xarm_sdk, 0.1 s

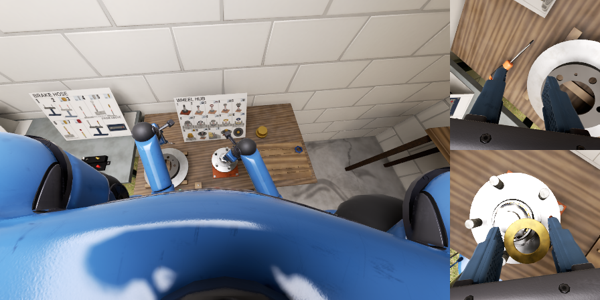R 390 3 175, 23 28 -93, 79 -62 1, 54. L 425 350 246, 39 16 -91, -77 -48 -41, 44. Base. Camera 89 5 917, 40 3 -92, 8 -100 0
right.set_servo_cartesian([389.5, 3.2, 174.8, 179.5, -21.2, 52.1])
right.set_gripper_position(486)
left.set_servo_cartesian([425.4, 350.5, 246.5, -155.5, -3.9, -59.7])
left.set_gripper_position(401)
base.move(0.0, 0.0, 0.0)

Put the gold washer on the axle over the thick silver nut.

right.set_servo_cartesian([389.4, 33.1, 173.5, 179.8, -21.6, 54.5])
right.set_gripper_position(400)
left.set_servo_cartesian([425.3, 350.4, 246.5, -155.5, -4.0, -59.7])
base.move(0.0, -0.1, 0.0)
